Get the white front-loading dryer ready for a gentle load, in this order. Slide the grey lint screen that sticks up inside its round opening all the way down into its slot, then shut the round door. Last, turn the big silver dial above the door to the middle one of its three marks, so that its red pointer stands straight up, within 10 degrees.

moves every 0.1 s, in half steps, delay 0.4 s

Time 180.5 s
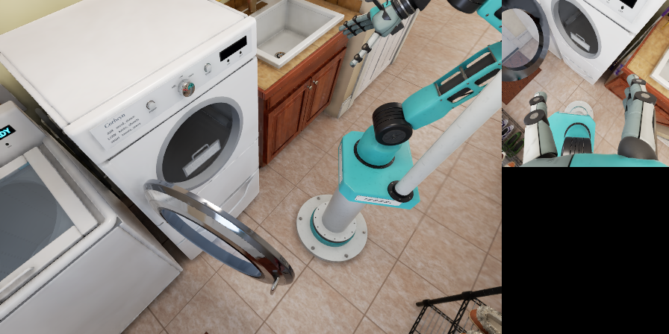C557 R564608415437577509501489599106t500436622i519562623m500562623r481562623

hold
R492506501t500503500i500496500m500496500r500496500
R480516502497502500500t500507500i500493500m500493500r500493500
R462530502494504498500t500510500i500490500m500490500r500490500
R443544499493506496500t500511499i500490499m500490499r500490499
R428556499491508498500t500506500i500501500m500501500r500501500
R422562496491508498500t500508502i500496501m500496501r500496501
R417566495493510499500t500496500i500498500m500498500r500498500
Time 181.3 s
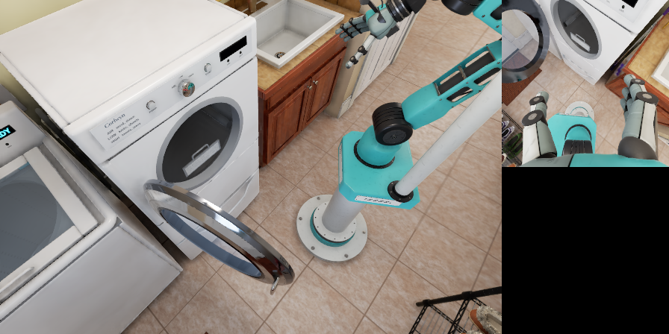C557 R561610415437578509502491600102t500441622i519557624m500557624r481557624

R417566495493512499500t500499499i500496499m500496499r500496499
R419568494496510499500t500501498i500497499m500497499r500497499
R419570494497510500500t500503499
R419570494496512502500t500506501i500497501m500497501r500497501
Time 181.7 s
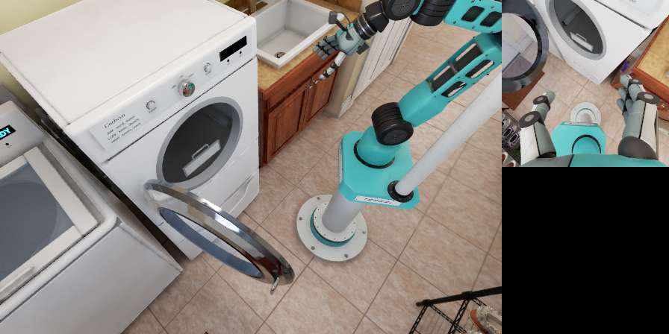C557 R545623415440580507508497600088t500449623i519552624m500552624r481552624

R420570492496512502500t500518501i500490501m500490501r500490501
R421570494499512502500t500501500i500501500m500501500r500501500
R421570494499514504500t500506500i500497500m500497500r500497500
R421572491500514506500t500493499i500505499m500505499r500505499
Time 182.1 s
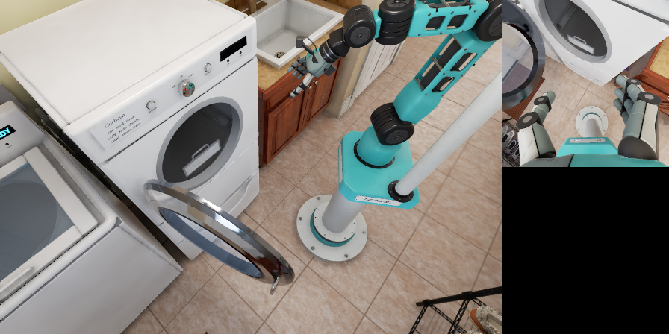C557 R525641413441580510518501598083t500450622i519548623m500548623r481548623

R421574491500512506500
R423574492499512507500
R424572493499512507500
R424574491501510508500
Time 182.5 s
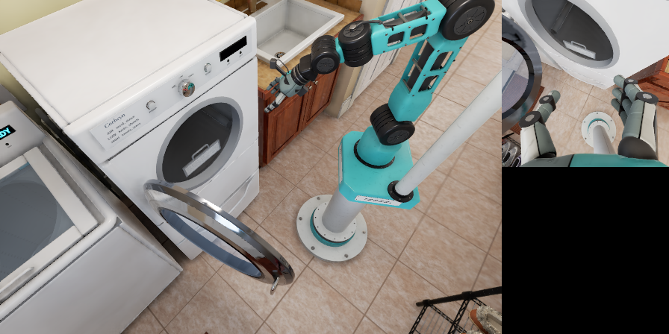C557 R510655412441579515527502596074t500456623i519545624m500545624r481545624

R423574492501510508500
R423574495501512508500
R423572495499512510500
R423572495499510510500
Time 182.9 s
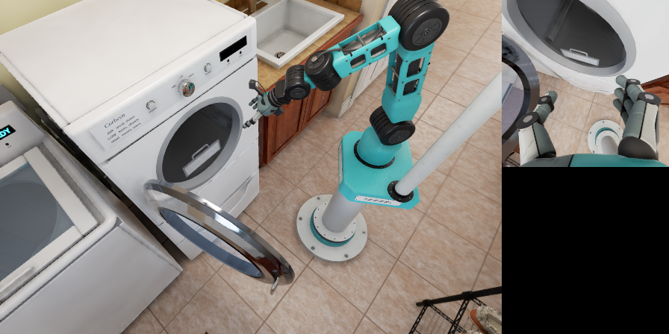C557 R492671410439577520535503594081t500451622i519547623m500547623r481547623

R422572496499510510500
R418568498499510510500
R415564501499508507500
R411558506498508506500
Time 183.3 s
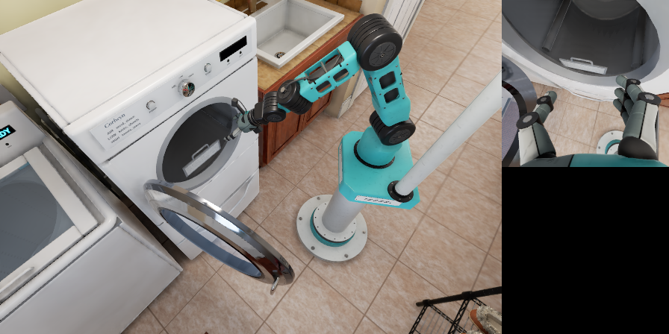C557 R475688409436572526543506590082t500451622i519548623m500548623r481548623

R408554509496508505500
R412548511497508503500
R413540513499508504500
R416534515499506504500
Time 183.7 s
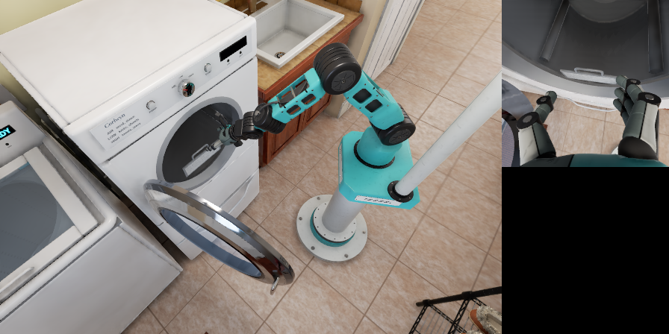C557 R457703409434569530548509587082t500451622i519548623m500548623r481548623

R423528519497506503500
R438518518
R454510511500502503500
R474506506
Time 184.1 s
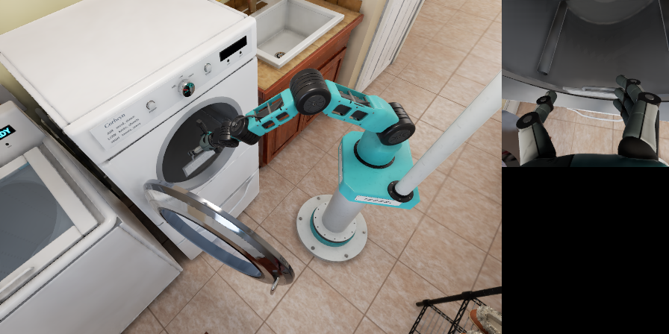C557 R437713411434568533554512584082t500451622i519548623m500548623r481548623

hold
hold
hold
R500510500
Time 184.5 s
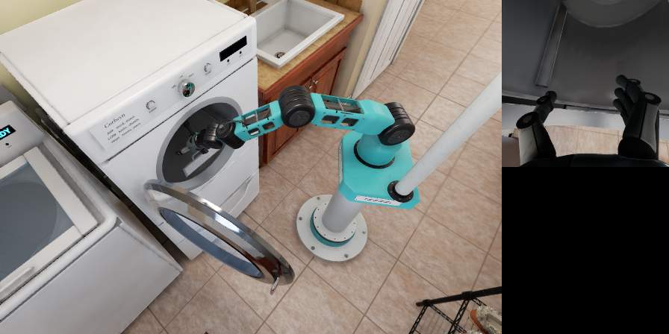C557 R425717415434567534556513582082t500451622i519548623m500548623r481548623

R500522500
R500532500
R500536500
R500542500
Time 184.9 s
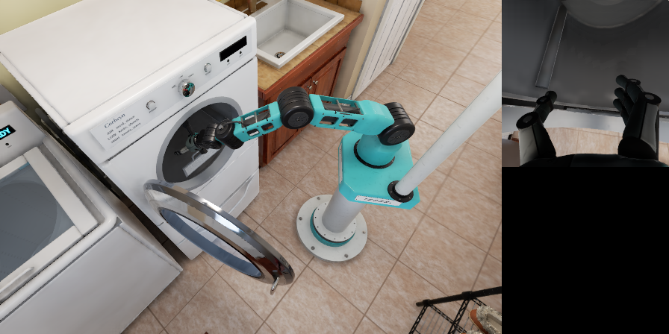C557 R425717415434567534556513582082t500451622i519548623m500548623r481548623

R500546500
R500550500
R501558498
R501558498
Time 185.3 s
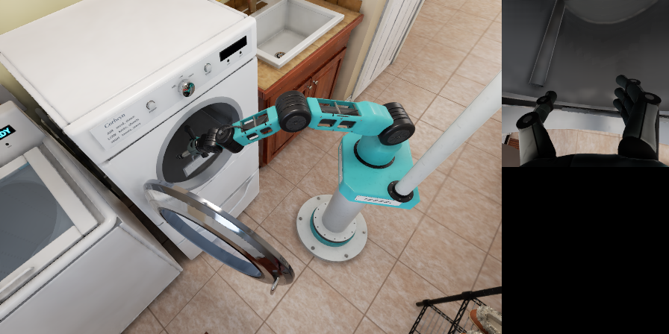C557 R425725415434567534556513582082t500451622i519548623m500548623r481548623

R500558500
R500558500
R500558500r500499501
R501554498
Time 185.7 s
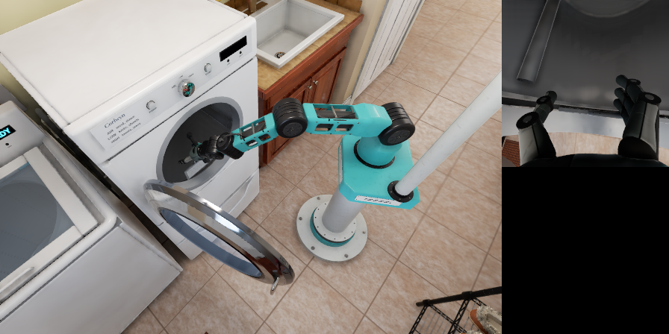C557 R425735415434567534556513582082t500451622i519548623m500548623r481548623

R501550498
R500542497
R501532498
R500518500
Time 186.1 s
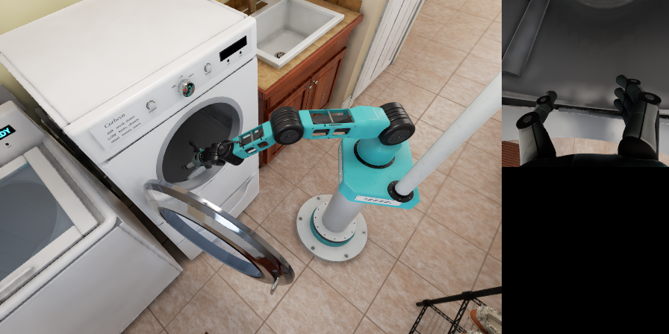C557 R425746415434567534556512582082t500451622i519548623m500548623r481548623

Rr500498500
Rr500497500
R501506498
hold
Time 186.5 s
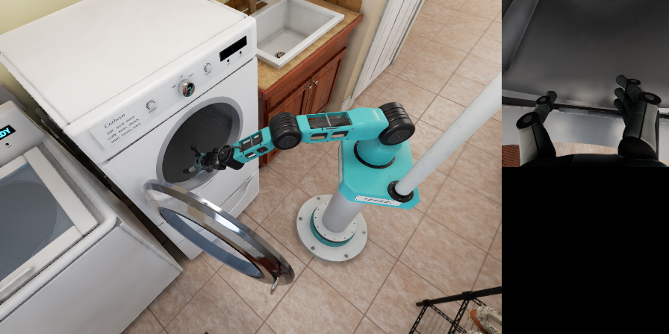C557 R425753415434567534556512582082t500451622i519548623m500548623r481549623

R501510498
R501516498
R501518498
R500518497
R500516497
R501516498r500498501
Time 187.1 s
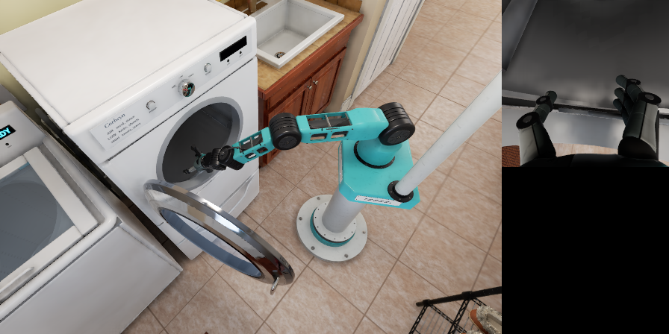C557 R425754415434567534556512582082t500451622i519548623m500548623r481548623

R501518498r500498501
R501518498
R501518498
R501520498
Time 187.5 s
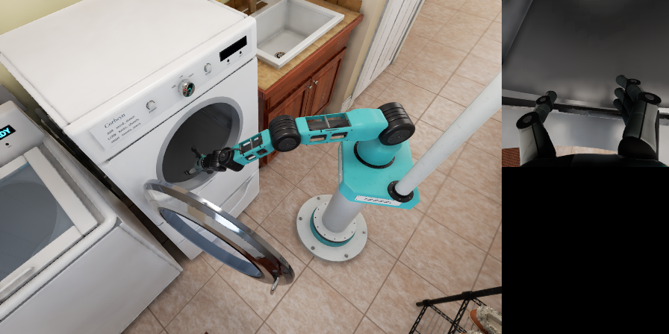C557 R425756415434567534555512582082t500451622i519548623m500548623r481548623

R501524498
R503528497r500497501
R500500500500500500500
R503498497497500500500
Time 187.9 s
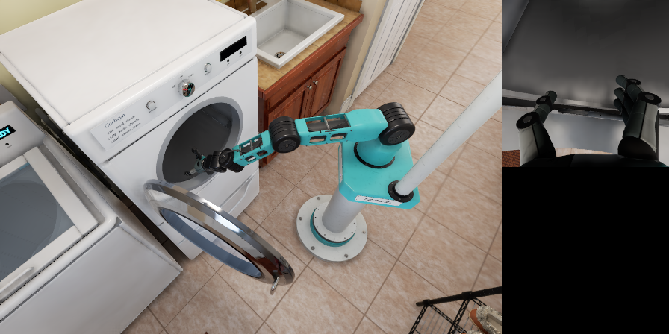C557 R424758415434567535555512582082t500451622i519548623m500548623r481548623

R501502498496502505500
hold
hold
hold
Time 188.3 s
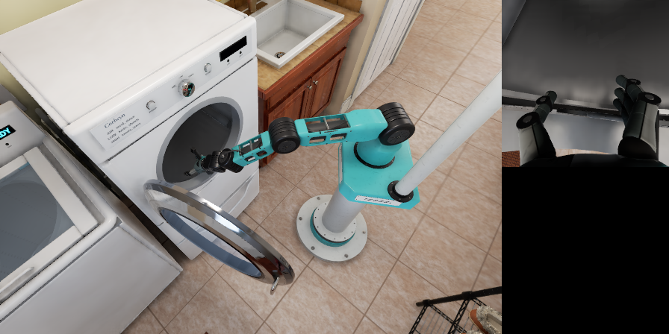C557 R424757415435568535555510583082t500451622i519548623m500548623r481547624

R506488492496502502500r500499500
R513470488
R522450477500498500500
R530436468501492498500r500501499
R545434454504484495500
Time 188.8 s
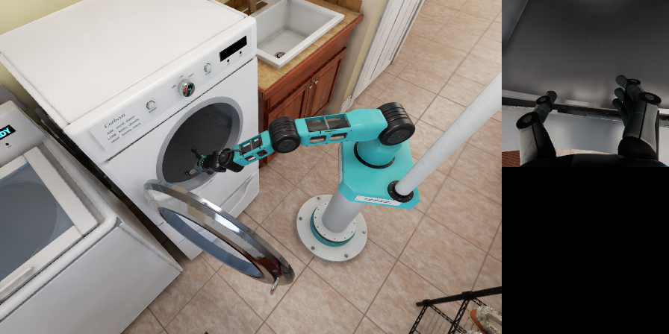C557 R424758415434567535555512582082t500451622i519548623m500548623r481547624

R556438443506476492500
R560442436508472491500r500501500
R561444434508472491500r500501500
R563446435508472488500
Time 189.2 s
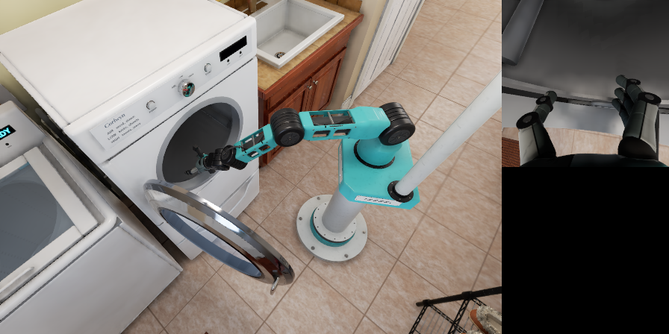C557 R430746409433567532552512585082t500451622i519548623m500548623r481546623

R563448435509470489500
R564450434508470491500
R565450432508470491500
R565452432511468491500
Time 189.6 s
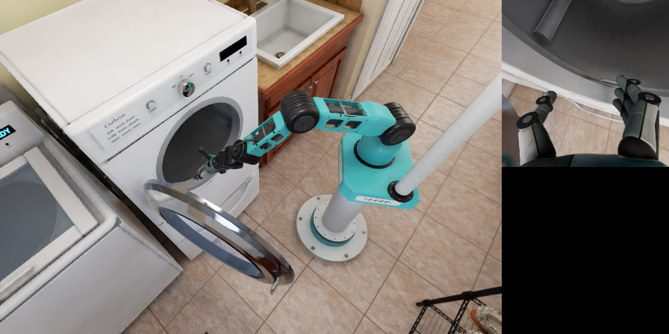C557 R442735397432570523536505593082t500451622i519548623m500548623r481547623

R566454435511466491500
R567454434509466492500
R565454432509468492500
R567454431509468492500
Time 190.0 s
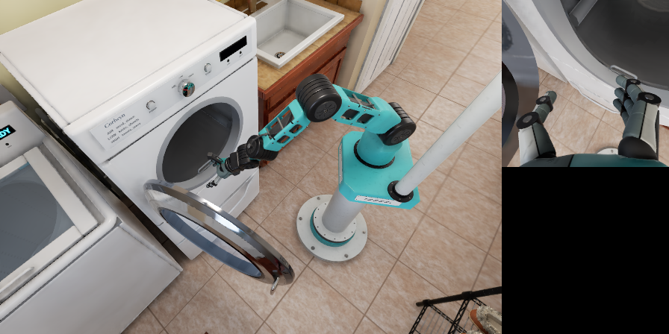C557 R458722380434574511511495599082t500451622i519548623m500548623r481547623

R567454434511466493500
R567456434511466493500
R565456432511466493500
R565454432511466493500
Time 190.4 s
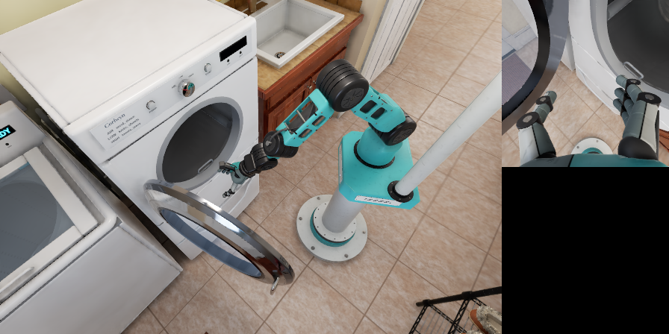C557 R471713367436577501488489599082t500451622i519548623m500548623r481547623

R567454434511466493500
R565454432510466495500
R567454431511464496500
R567456431511464496500
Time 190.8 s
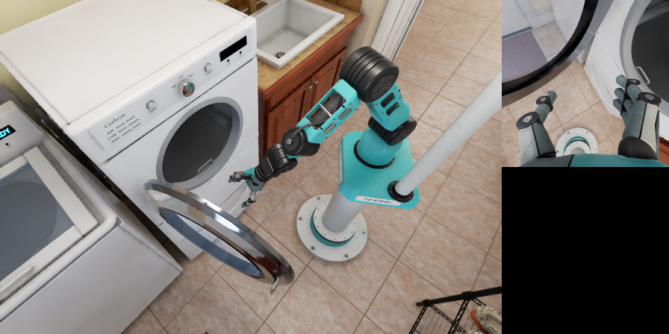C557 R486703352441580492462482591082t500451622i519548623m500548623r481547623

R565454432511466496500
R565454432511466496500
R565454432511464496500
R565456432510464498500
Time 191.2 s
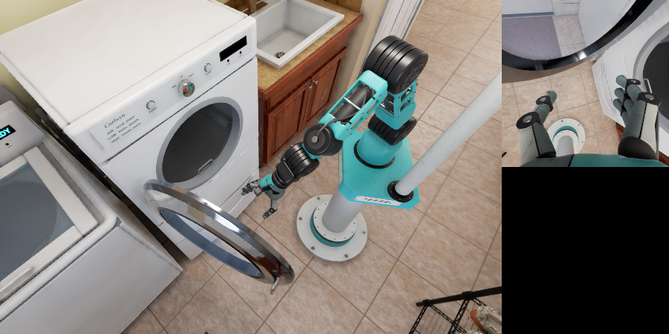C557 R503691334448584483436476573082t500451622i519548623m500548623r481547623

R564456431510466498500
R554458428510466498500
R542460423510464498500
R526468417510466498500
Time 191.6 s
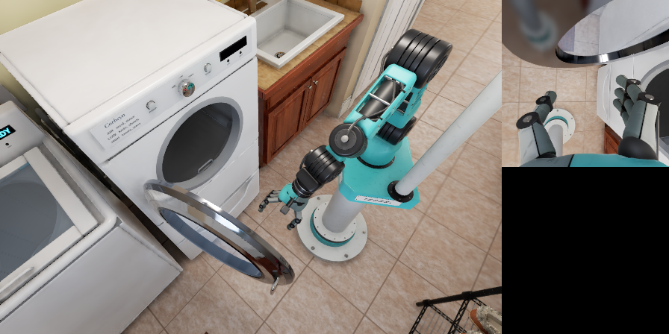C557 R515682321455586478421472554082t500451622i519548623m500548623r481547623

R510474414508468499500
R492482414508470499500
R477488420506474500500
R463502432506480500500
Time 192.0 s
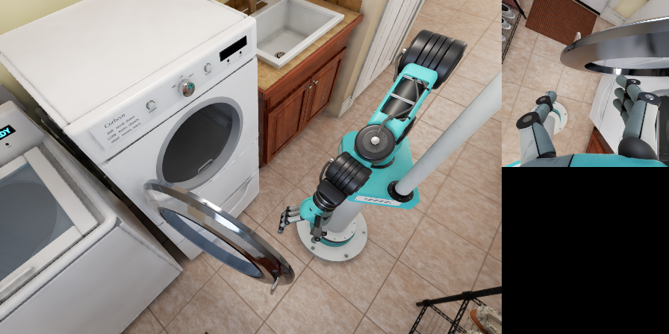C557 R528673305462589473409470529082t500451622i519548623m500548623r481547623

R455512448504484501500
R454522474502490501500
R457528498500494500500
R465528510
